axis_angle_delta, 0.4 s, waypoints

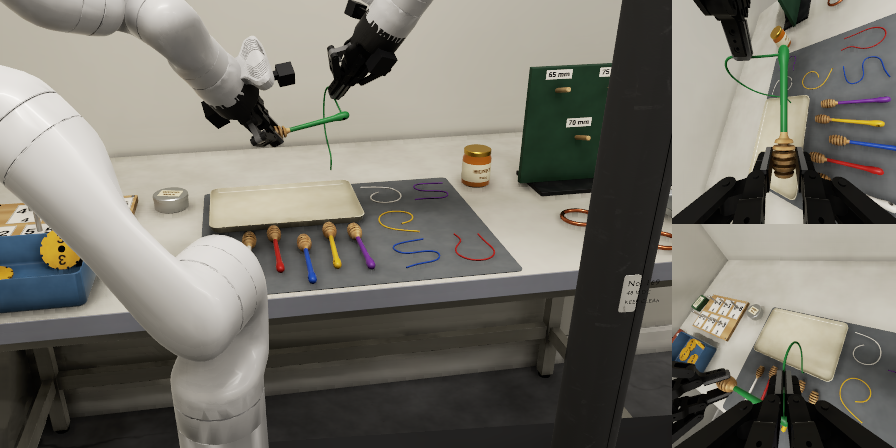R 638 155 1081, 40 49 -77, 46 -84 -29, 1. L 574 279 1028, 61 -41 -67, -79 -24 -57, 24. Camera -489 247 1348, 90 -6 -42, -8 -100 -1

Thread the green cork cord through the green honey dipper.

right position: -2.3 -0.8 -1.5; rotation: -0.07 0.46 0.88 0.1; gripper: 0.0
left position: 0.0 0.0 0.0; gripper: 0.0
